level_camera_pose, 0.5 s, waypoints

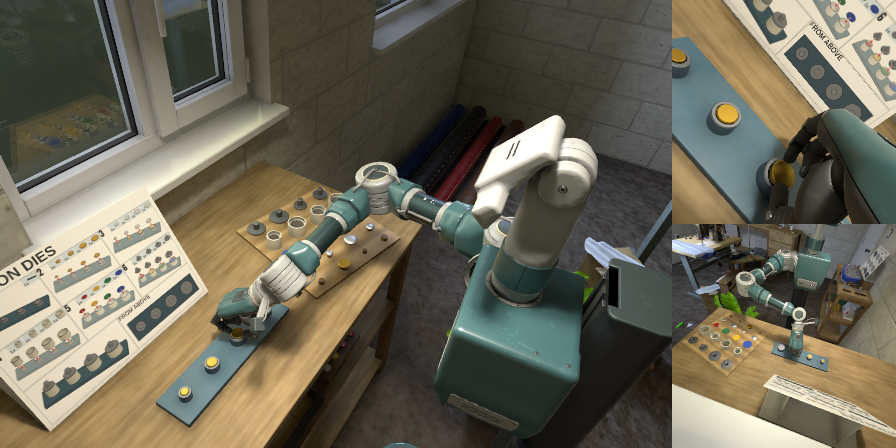R -169 856 610, 0 100 -1, -98 0 21, 13, tips 17 27 106, 17 65 109, 6 44 66, -10 42 59, -21 41 53. Base. Camera 889, 4 65 76, 100 -6 0
R458714402500600499402500521013t500500500i500500500m500500500r500500500l500500500 B500500500

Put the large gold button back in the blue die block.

R458714403500600499402500522013t500499500i500499500r500500499
